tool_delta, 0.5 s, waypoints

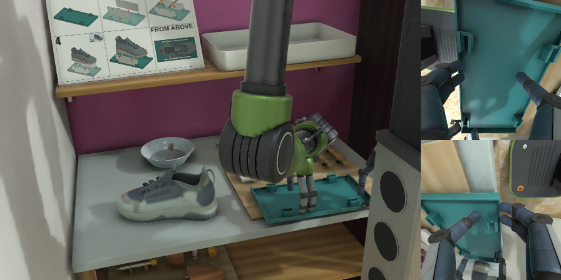R 378 660 1016, -27 95 13, 18 19 -97, 28, tips 0 -24 145, 12 21 147, -12 22 147. L 200 655 1024, -2 100 6, -23 -7 97, 82, tips 0 49 145, 12 -51 146, -12 -50 147. Base. Camera 1458, -2 42 91, 100 5 0

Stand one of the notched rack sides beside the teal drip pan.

R483470458498496512501t500500500i500500500m500501500 L498553473500499501498t500500500i500503501m500501500 B500500500
